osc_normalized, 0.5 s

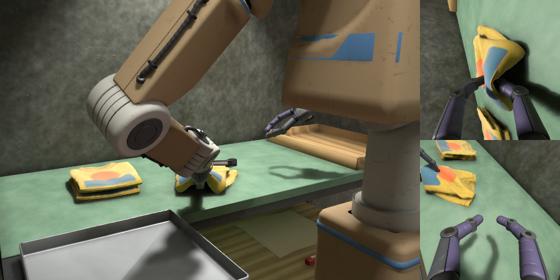R 492 -116 926, 55 57 -61, 81 -56 20, 24, tips 0 -21 146, 0 20 146. L 443 154 851, 75 -43 -50, -46 21 -86, 1, tips 0 6 147, 0 -12 147. Base. Camera -389 614 1175, 84 -49 -24, -51 -86 1

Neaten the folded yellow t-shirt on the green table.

[0.000, 0.000, 0.000, 0.000, 0.000, 0.000, 0.62, 0.000, 0.000, 0.000, 0.000, 0.000, 0.000, -0.158, 0.048, -0.038, 0.016, 0.003, 0.070, 1.00, 0.000, 0.000, 0.000, 0.000, 0.000, 0.000, 0.000, 0.000, 0.000]
